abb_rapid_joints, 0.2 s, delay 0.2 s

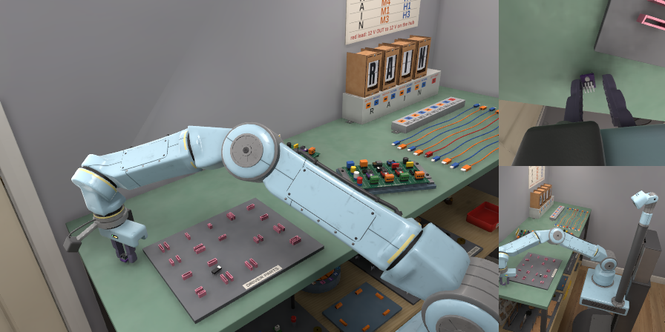R joints -16 61 38 55 -60 88 87, 638 351 20, 0 0 -100, -90 -43 0, 26. Torso joints 438. Base. Camera -110 469 577, 75 -47 -47, -57 -82 -8
MoveAbsJ [-16.4,60.8,38.4,54.6,-60.4,88.0,87.0], vmax, fine, tool0;
g_MoveTo 25.8;
Set_torso [437.5];
Set_base [0.0,0.0,0.0];

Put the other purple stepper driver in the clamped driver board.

g_MoveTo 0.0;
Set_base [0.0,-0.1,0.0];
